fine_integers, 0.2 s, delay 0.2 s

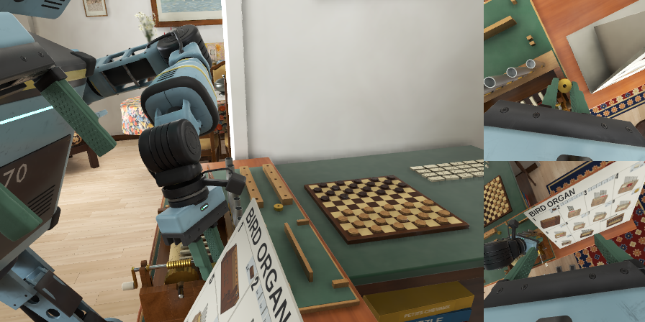R 402 -294 365, 49 11 -87, 3 -99 -11, 110. L 469 -104 114, 25 -12 -96, -44 -90 0, 23. Base. Camera 561 -511 453, -8 93 -36, 100 7 -5
40174,-29402,36469,-29313,41,-7703,11000,46917,-10361,11440,29736,-6856,4201,2342,0,0,0

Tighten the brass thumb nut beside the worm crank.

40151,-29423,36484,-29316,43,-7699,11000,47061,-10204,11333,24474,-16798,3561,1947,-10,-9,2
